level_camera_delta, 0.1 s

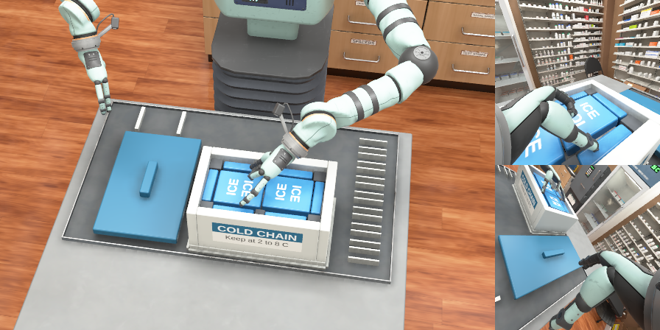R -340 1377 1382, 0 100 0, 29 0 -96, 81, tips 13 -16 101, 17 93 103, 3 95 103. L 2 1432 1175, -66 73 15, 30 7 95, 60, tips 10 0 106, 16 -29 61, 3 -115 97. Base. Camera 1579, 0 76 65, 100 0 0

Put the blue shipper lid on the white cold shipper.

R500500500t500500500i500501499m500500500 L500500500500500500504t500505500m500501500 B500500500
